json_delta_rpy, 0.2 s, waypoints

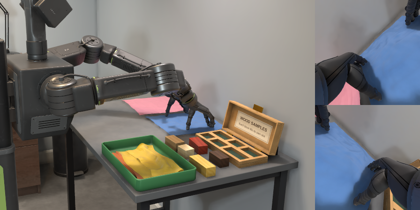R 669 -38 816, 2 0 -100, 100 -5 2, 81, tips 12 -10 103, 18 89 104, 3 89 105, -11 90 102, -24 87 86. L 680 146 815, 2 0 -100, -100 6 -2, 81, tips 12 10 103, 18 -89 104, 3 -90 105, -11 -90 102, -24 -87 86. Base. Camera -306 -1444 1412, 47 84 -29, 88 -48 2

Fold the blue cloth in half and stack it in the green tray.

{"right": {"position": {"x": -0.2, "y": 0.0, "z": -7.8}, "rotation": {"roll": 0.0, "pitch": 0.1, "yaw": -0.5}, "thumb": {"thumb_x": 0.1, "thumb_y": 0.4, "thumb_z": 0.4}, "index": {"index_x": -0.1, "index_y": -0.3, "index_z": 0.0}, "middle": {"middle_x": 0.1, "middle_y": 0.2, "middle_z": 0.0}, "ring": {"ring_x": 0.1, "ring_y": -0.6, "ring_z": -0.2}, "little": {"little_x": -0.1, "little_y": 1.4, "little_z": -0.3}}, "left": {"position": {"x": 0.3, "y": 0.2, "z": -7.2}, "rotation": {"roll": -0.2, "pitch": -0.2, "yaw": 0.0}, "thumb": {"thumb_x": 0.0, "thumb_y": 0.1, "thumb_z": 0.0}, "index": {"index_x": -0.1, "index_y": 0.4, "index_z": 0.3}, "middle": {"middle_x": 0.1, "middle_y": -0.3, "middle_z": -0.1}, "ring": {"ring_x": 0.1, "ring_y": -0.2, "ring_z": -0.1}, "little": {"little_x": -0.3, "little_y": -1.4, "little_z": -0.1}}, "base": {"forward": -0.3, "left": -0.1, "turn_left": 0.0}}
